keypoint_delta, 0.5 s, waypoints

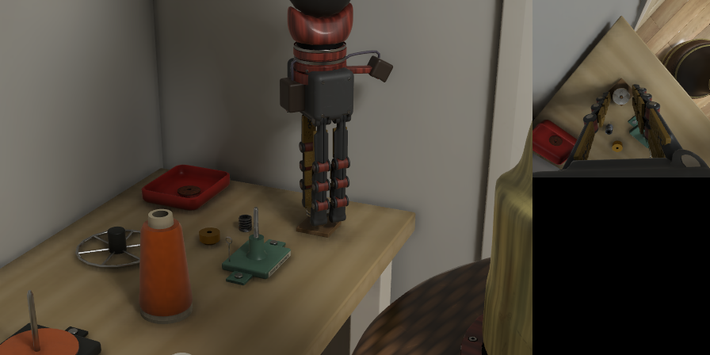R 61 456 1043, 0 100 1, 37 1 -93, 42. Base. Camera 496, -1 38 93, 100 1 0

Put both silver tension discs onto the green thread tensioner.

R500500500507501485495501516 B500500500
